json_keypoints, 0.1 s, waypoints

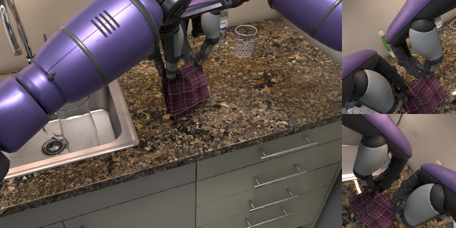R 957 -31 143, -8 9 -99, 74 67 1, 0, tips 27 72 216, 41 96 219, 11 96 218, -18 75 98, -39 73 89. L 915 60 143, 3 -9 -100, -99 -16 -2, 0, tips 27 -70 215, 41 -96 219, 10 -96 217, -17 -75 98, -38 -74 89. Camera 113 202 713, 73 -13 -67, -21 -98 -4
{"right": {"points": [965.8, -42.5, 261.8, 949.3, -37.9, 142.6, 964.1, -24.4, 142.7], "thumb": [27.2, 72.0, 215.8], "index": [41.3, 96.4, 218.7], "middle": [10.7, 96.2, 218.4], "ring": [-18.1, 75.2, 98.1], "little": [-38.9, 72.7, 89.3]}, "left": {"points": [910.9, 71.3, 262.5, 904.6, 58.4, 142.9, 924.4, 61.6, 143.2], "thumb": [27.3, -70.3, 215.4], "index": [41.3, -96.0, 219.0], "middle": [10.4, -96.1, 217.4], "ring": [-17.5, -74.8, 98.4], "little": [-38.5, -73.5, 89.3]}}

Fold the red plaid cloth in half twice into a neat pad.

{"right": {"points": [950.7, -56.6, 260.2, 938.4, -51.4, 140.5, 953.9, -37.6, 141.3], "thumb": [28.3, 83.7, 211.7], "index": [39.5, 89.5, 216.2], "middle": [10.7, 90.1, 215.6], "ring": [-17.7, 75.1, 98.0], "little": [-37.7, 72.0, 90.2]}, "left": {"points": [896.8, 58.1, 260.5, 893.6, 45.5, 140.7, 913.5, 48.9, 141.6], "thumb": [27.5, -80.7, 212.2], "index": [40.0, -88.6, 216.7], "middle": [10.8, -91.7, 215.2], "ring": [-18.2, -74.4, 98.4], "little": [-37.7, -73.5, 89.4]}}
